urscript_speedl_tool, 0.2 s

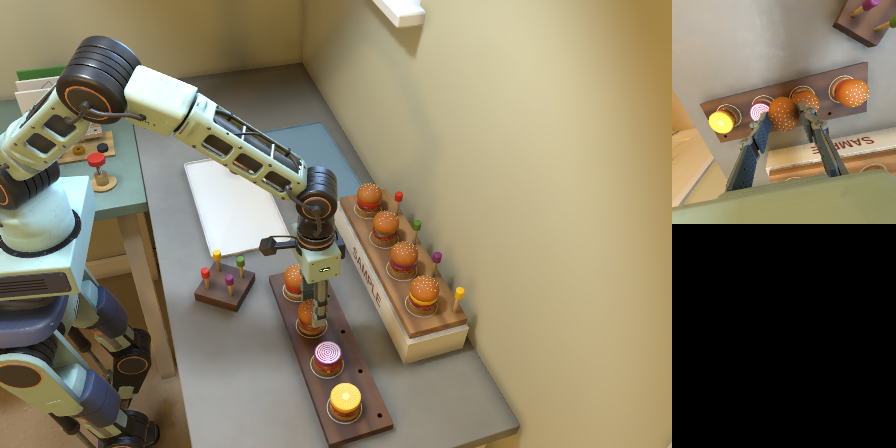R -3 902 727, 0 100 0, -36 0 93, 48. Base. Camera 1044, 3 69 73, 100 -4 0

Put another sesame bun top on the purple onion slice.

speedl(in_tool([-0.038, -0.181, 0.068, 0.00, 0.00, 0.00]), a=5)
rq_move(167)
set_base([0.000, 0.000, 0.00])
